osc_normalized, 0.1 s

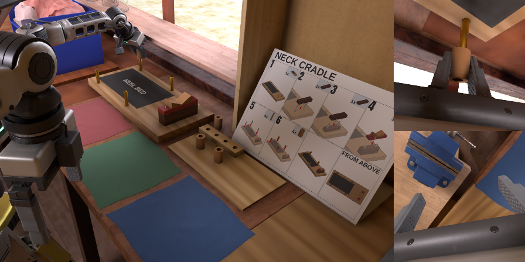R 302 -159 1156, 0 0 -100, 0 100 0, 110. L 199 818 989, 25 52 -82, -90 43 0, 23. Base. Camera 520 -501 1517, -6 83 -56, 100 8 1

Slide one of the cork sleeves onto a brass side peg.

[0.000, 0.000, 0.000, 0.000, 0.000, 0.000, -1.00, 0.001, -0.005, -0.008, 0.000, 0.000, 0.000, 1.00, 0.000, 0.000, 0.000]
